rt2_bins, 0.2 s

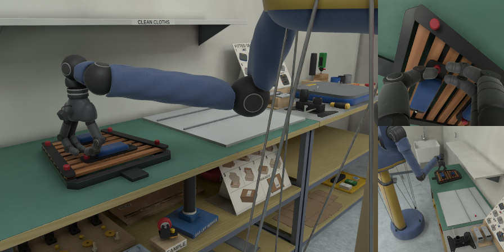R 709 -97 811, -1 0 -100, 99 -13 -2, 15, tips 0 -18 157, 15 19 160, -15 18 160. Base. Camera 82 763 1199, 30 -91 -28, -95 -32 0

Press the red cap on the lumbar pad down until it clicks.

0 129 127 144 128 128 128 218 128 127 129 128 128 128 128 128 128 128 128 128
